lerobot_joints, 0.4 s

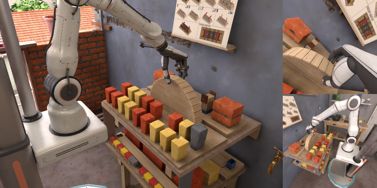R joints -3 9 115 -45 26 23, 647 -21 217, 0 -26 -97, 100 -1 0, 67, tips 21 22 177, 34 111 178, 9 111 178, -14 57 94, -31 55 85. Torso joints 538. Base. Camera -155 -823 709, 52 72 -46, 81 -58 -1
{"j1.pos": -2.8, "j2.pos": 8.8, "j3.pos": 115.5, "j4.pos": -44.8, "j5.pos": 26.4, "j6.pos": 22.6, "grip.pos": 49, "thumb_x.pos": 21.3, "thumb_y.pos": 22.1, "thumb_z.pos": 176.5, "index_x.pos": 33.5, "index_y.pos": 110.6, "index_z.pos": 178.0, "middle_x.pos": 8.9, "middle_y.pos": 110.7, "middle_z.pos": 177.6, "ring_x.pos": -14.1, "ring_y.pos": 56.9, "ring_z.pos": 93.9, "little_x.pos": -30.5, "little_y.pos": 55.3, "little_z.pos": 84.6, "t1.pos": 538.3, "forward.pos": 0.0, "left.pos": 0.0, "turn_left.pos": 0.0}

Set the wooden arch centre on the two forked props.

{"j1.pos": -2.9, "j2.pos": 10.1, "j3.pos": 116.6, "j4.pos": -48.6, "j5.pos": 24.1, "j6.pos": 27.9, "grip.pos": 27, "thumb_x.pos": 22.3, "thumb_y.pos": 36.9, "thumb_z.pos": 174.6, "index_x.pos": 33.6, "index_y.pos": 101.0, "index_z.pos": 177.1, "middle_x.pos": 8.8, "middle_y.pos": 101.1, "middle_z.pos": 176.7, "ring_x.pos": -14.1, "ring_y.pos": 56.9, "ring_z.pos": 92.9, "little_x.pos": -30.2, "little_y.pos": 55.5, "little_z.pos": 84.4, "t1.pos": 538.3, "forward.pos": -0.1, "left.pos": -0.1, "turn_left.pos": 0.0}
